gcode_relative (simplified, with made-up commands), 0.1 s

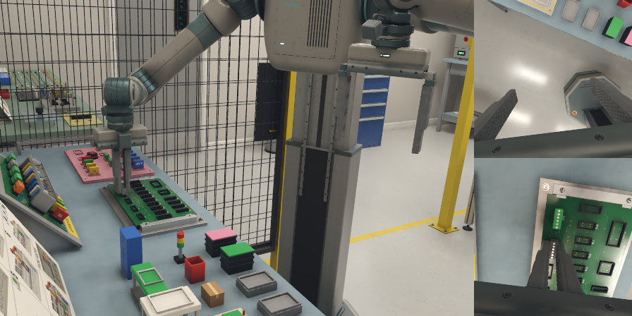R 533 -318 46, 0 0 -100, -86 51 0, 11. L 542 334 299, 0 0 -100, 0 -100 0, 128. Base. Camera 1381 531 514, -82 -48 -30, -52 86 4

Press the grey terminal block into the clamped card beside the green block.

T1 G91 G1 X0.0 Y0.0 Z0.0 A0.0 B0.0 C0.0 S26.2
